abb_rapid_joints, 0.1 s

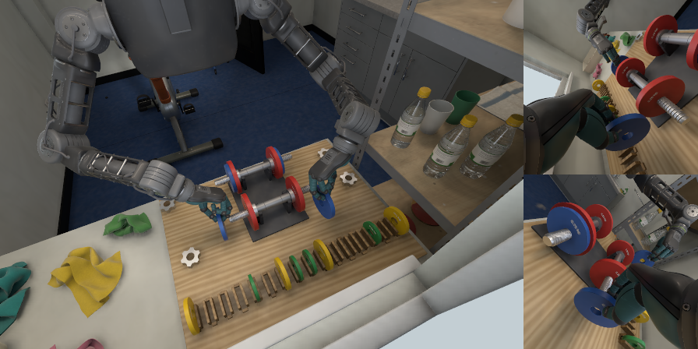R joints 28 37 -52 107 59 -56 -54, 466 -52 124, 34 3 -94, -8 100 0, 7, tips 16 35 124, 23 58 125, 5 56 125, -10 43 56. L joints 19 41 -17 100 73 -72 -73, 540 255 188, 34 2 -94, -8 100 -1, 7, tips 15 -37 124, 24 -58 125, 6 -58 125, -10 -42 56. Torso joints 487. Base. Camera 888 -11 788, -62 16 -77, 32 94 -7
T_ROB_R: MoveAbsJ [28.2,36.6,-52.2,106.5,59.3,-55.9,-54.0], vmax, fine, tool0;
T_ROB_R: g_MoveTo 6.6;
T_ROB_R: Set_thumb [15.6,35.3,123.9];
T_ROB_R: Set_index [22.6,57.5,125.1];
T_ROB_R: Set_middle [5.1,56.3,124.9];
T_ROB_R: Set_ring [-10.2,43.4,56.0];
T_ROB_L: MoveAbsJ [18.6,41.3,-17.4,99.9,73.0,-72.0,-73.1], vmax, fine, tool0;
T_ROB_L: g_MoveTo 6.5;
T_ROB_L: Set_thumb [15.5,-36.6,123.9];
T_ROB_L: Set_index [24.0,-58.2,125.0];
T_ROB_L: Set_middle [6.4,-58.1,125.3];
T_ROB_L: Set_ring [-10.0,-42.4,56.1];
Set_torso [487.3];
Set_base [0.0,0.0,0.0];

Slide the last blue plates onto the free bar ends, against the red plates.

T_ROB_R: MoveAbsJ [28.2,36.6,-52.2,106.7,59.3,-56.0,-54.0], vmax, fine, tool0;
T_ROB_R: g_MoveTo 0.0;
T_ROB_R: Set_thumb [16.6,57.4,114.9];
T_ROB_R: Set_index [20.8,45.3,120.1];
T_ROB_R: Set_middle [5.5,45.7,119.3];
T_ROB_R: Set_ring [-10.2,43.5,56.0];
T_ROB_L: MoveAbsJ [9.0,46.4,-11.9,103.5,77.2,-69.4,-77.0], vmax, fine, tool0;
T_ROB_L: g_MoveTo 0.0;
T_ROB_L: Set_thumb [17.2,-59.4,114.0];
T_ROB_L: Set_index [21.7,-46.5,120.4];
T_ROB_L: Set_middle [5.1,-46.4,120.0];
T_ROB_L: Set_ring [-10.0,-42.4,56.0];
Set_base [0.1,0.0,0.0];
